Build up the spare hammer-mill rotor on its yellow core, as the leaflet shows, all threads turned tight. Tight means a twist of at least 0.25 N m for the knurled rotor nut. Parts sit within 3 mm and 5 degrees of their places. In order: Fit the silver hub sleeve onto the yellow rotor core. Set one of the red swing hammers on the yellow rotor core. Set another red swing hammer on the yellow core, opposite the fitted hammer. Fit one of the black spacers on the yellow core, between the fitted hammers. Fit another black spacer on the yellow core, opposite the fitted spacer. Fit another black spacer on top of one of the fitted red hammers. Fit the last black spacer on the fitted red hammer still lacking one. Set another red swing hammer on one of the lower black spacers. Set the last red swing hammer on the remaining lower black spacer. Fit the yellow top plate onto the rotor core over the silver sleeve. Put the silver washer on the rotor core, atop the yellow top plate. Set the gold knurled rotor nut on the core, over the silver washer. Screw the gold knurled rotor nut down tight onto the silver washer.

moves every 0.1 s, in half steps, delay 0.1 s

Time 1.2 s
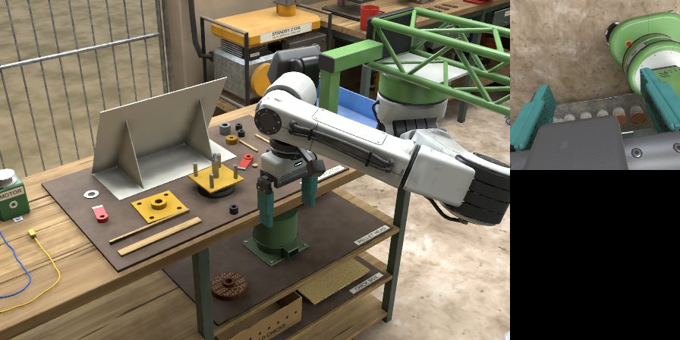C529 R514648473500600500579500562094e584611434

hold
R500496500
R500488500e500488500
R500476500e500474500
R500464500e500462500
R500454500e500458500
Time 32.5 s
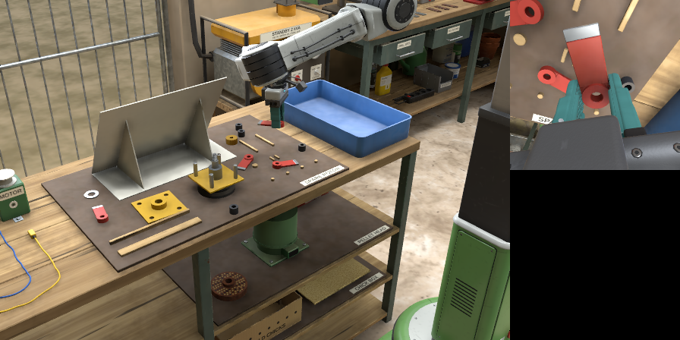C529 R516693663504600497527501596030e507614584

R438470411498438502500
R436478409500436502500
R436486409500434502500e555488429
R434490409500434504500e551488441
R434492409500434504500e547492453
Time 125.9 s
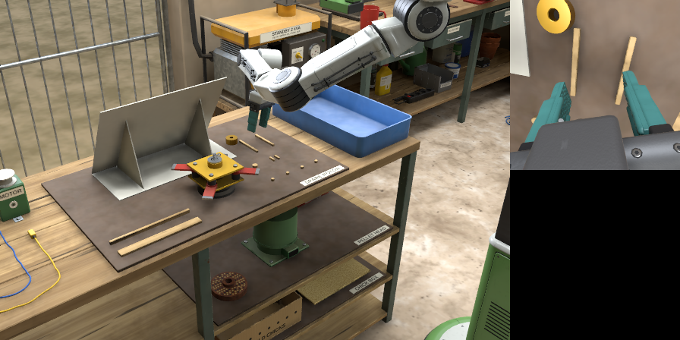C529 R498706682482598494550515586059e523639605

R440506511508424522500
R456500511510424524500
R470494509512426524500
R476492508513428526500
R478498506512434524500e507502528
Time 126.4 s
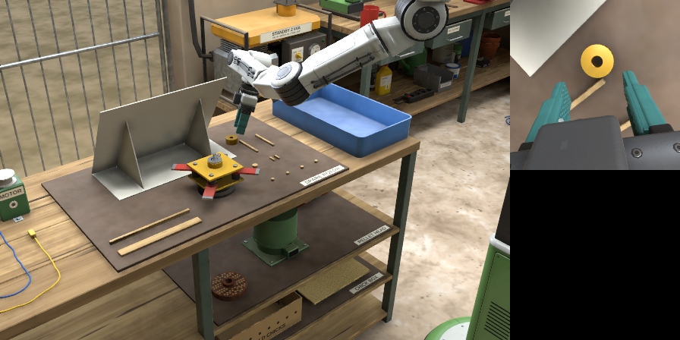C529 R484708685471594484481511598059e525639616

R480514502508456518500e506502522
R484524496506478510500
R490520496
hold
hold
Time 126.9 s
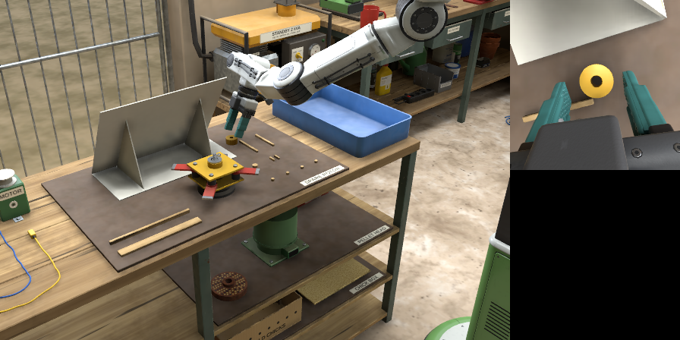C529 R480711685465591479448500585059e527641620

R500498500500500500500
hold
R498506498
R494520494
R490528492
R490526494
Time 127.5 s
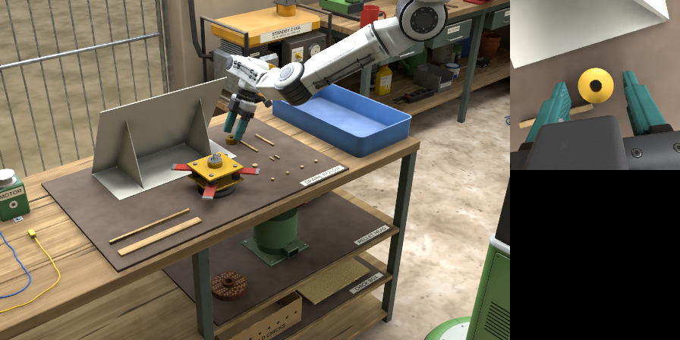C529 R479714685465591479448500585059e527641620

R494516496
hold
hold
R500500500500500500469
hold
hold
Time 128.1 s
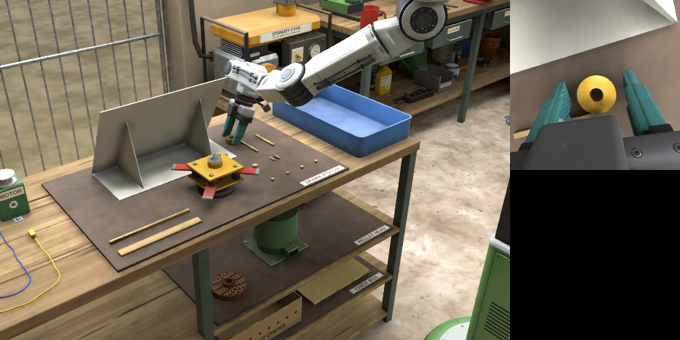C529 R478717684465591479448500585059e528642621

hold
hold
hold
hold
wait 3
R504478502
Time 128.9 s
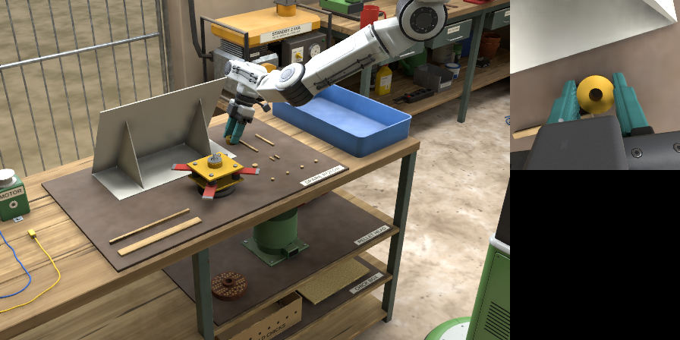C529 R478717684465591479448500585038e528642621

R510458500
R522444486504500502500
R537446465508498504500e494508426
R547460437512498504500e504522396
R550474417514496504500e520532380
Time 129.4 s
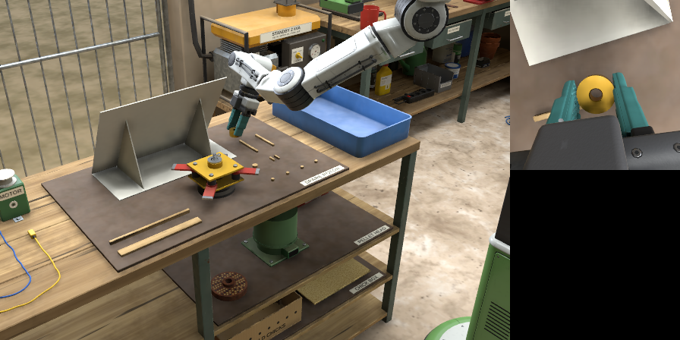C529 R482707681464591482448496585038e527643612

R540478405514488506500e534534381
R524472400516480506500e538526389
R504464400514472504500e534516403
R484454402514466504500e528506421
R470450405510462502500e521498436
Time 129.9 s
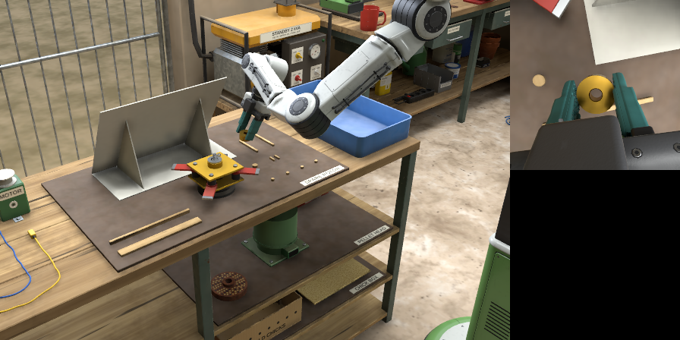C529 R490700657461591489438482577038e534650583

R462450407508462500500e513490448
R458456407502468498500e503482458
R456460405496474494500e495474462
R454466403488482490500e485466470
R454470403482488486500e481460474
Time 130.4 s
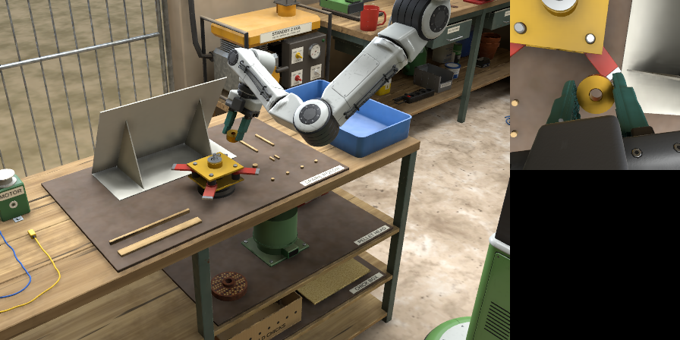C529 R480688633466592482418480554038e537646569

R456476409480492486500e476456480
R462482419480494486500e472448481
R473496441486498490500e476454484
R485508466492500494500e486472490
R494510486496500498500
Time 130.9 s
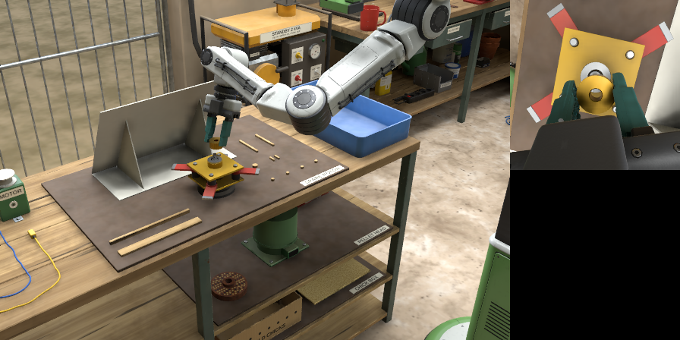C529 R470683611479592466413498550038e531635563

hold
hold
hold
R500506500
R500514500
R502518500
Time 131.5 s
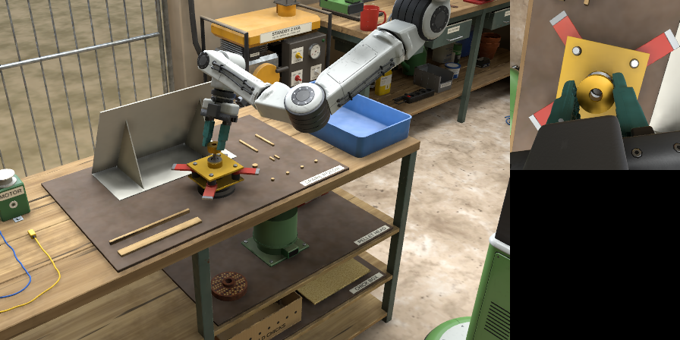C529 R469685609480591465413500550038e531634563

R502516500
R500516500
R500514500
R500508502
hold
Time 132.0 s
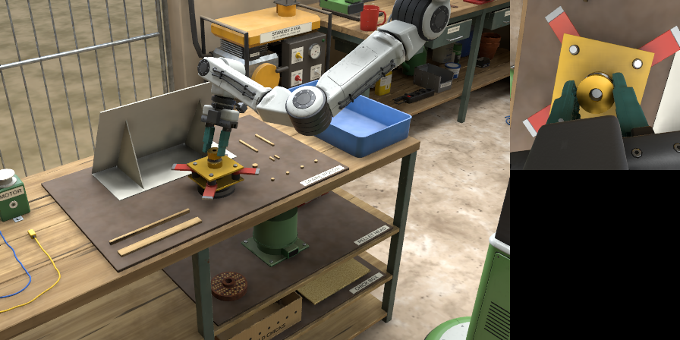C529 R469690609480591465413500550038e532636564

hold
R500500500500500500522
hold
hold
hold
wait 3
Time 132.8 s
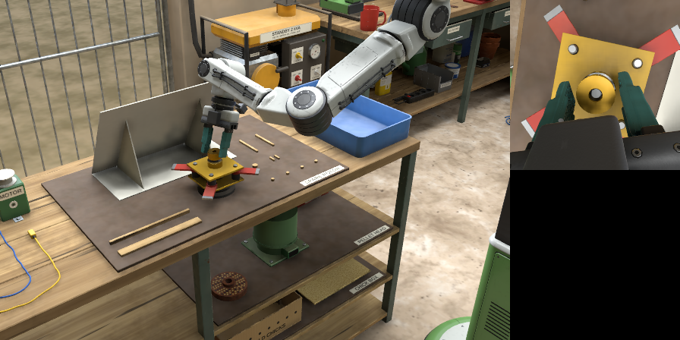C529 R469690609480591465413500550059e532637564

hold
R502500500506492500500
R502502500516476500500
R502502502526458501500
R502504504534444501500e522528500
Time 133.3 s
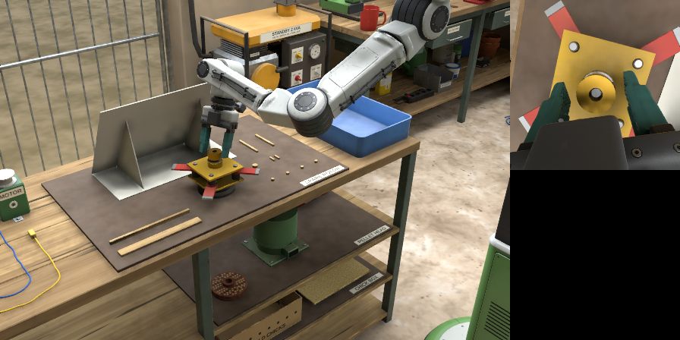C529 R469690609482593468410497543060e533638564

R502504504538436499500
R502504502538432495500
R504502504534430493500e518526510
R502502502526428493500
R500500502516436494500
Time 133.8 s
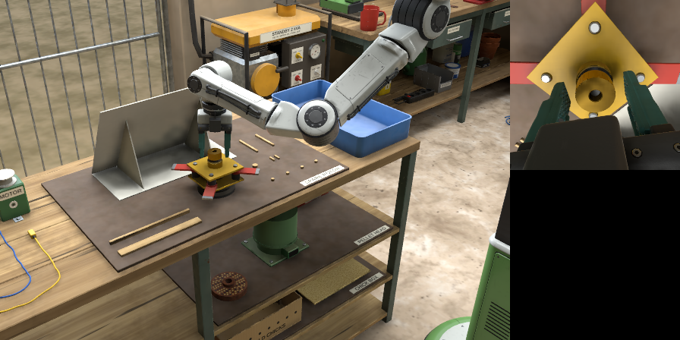C529 R470691610496600493401495486060e538646566

R502500502506452498500
R502498500502470500468
hold
R500500500
hold
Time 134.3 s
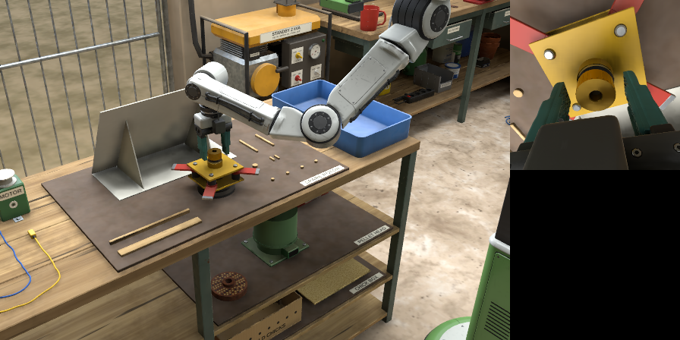C529 R470691610500600500414500450060e540649568

hold
hold
hold
hold
hold
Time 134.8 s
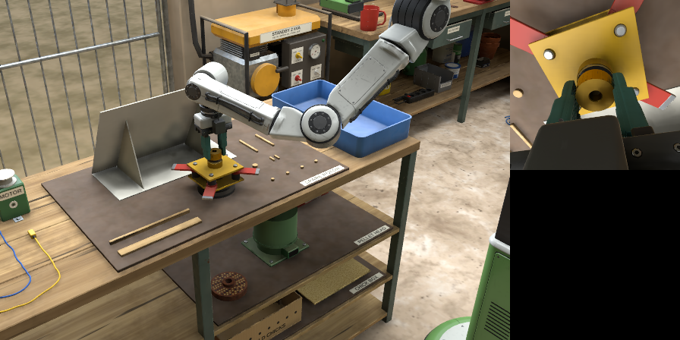C529 R470692610500600500413500450038e540649568

hold
R500500500500514500500
R500500500500536500500e494488490
R500500500500568500500
R500500500500596500500
R500500500500612500500e488474478
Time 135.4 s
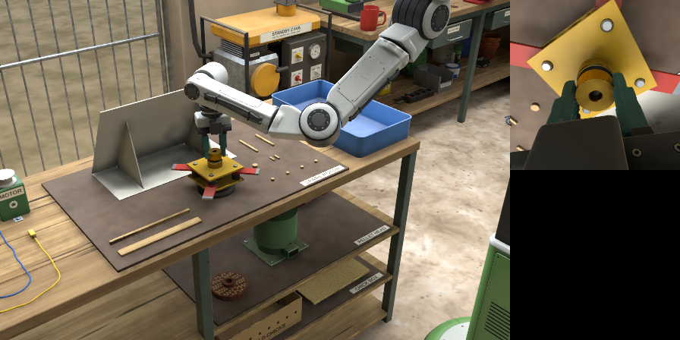C529 R470692610500600500402500483038e539647566

R500500500500614500500
R500500500500614500500e488472480
R500500500500614500500
R500500500500616500500e488470482
R502500500500614500500
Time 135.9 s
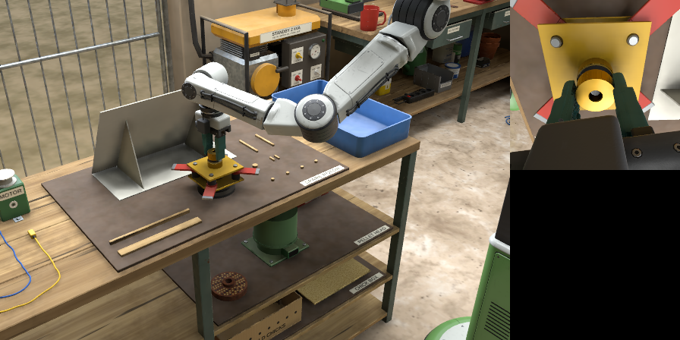C529 R470692610500600500443500582038e536639560

R502500500500614500500
R502500500500614500500e490474486
R502500500500616500500
R502500500500616500500
R502500500500614500500e492474490
